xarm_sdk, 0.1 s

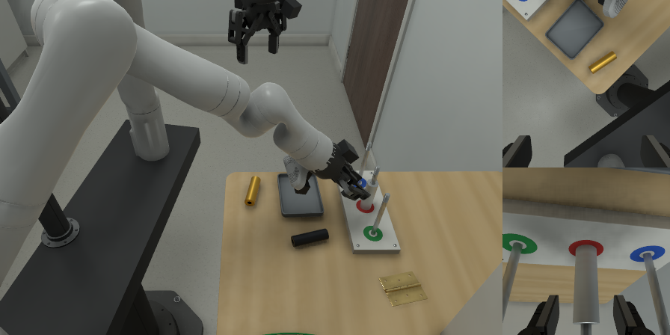R 630 141 101, 67 23 -71, -32 95 0, 46. L 387 264 327, 3 -16 -99, -57 -82 11, 85. Camera 501 -460 703, -13 71 -70, 98 18 0
right.set_servo_cartesian([630.2, 140.5, 100.7, 179.9, 44.9, -161.2])
right.set_gripper_position(460)
left.set_servo_cartesian([386.8, 264.2, 326.8, 173.4, -6.7, -34.0])
left.set_gripper_position(850)

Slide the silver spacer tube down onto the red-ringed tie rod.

right.set_servo_cartesian([605.4, 132.0, 134.7, 180.1, 44.8, -161.2])
right.set_gripper_position(848)
left.set_servo_cartesian([386.7, 264.2, 326.8, 173.4, -6.7, -34.0])
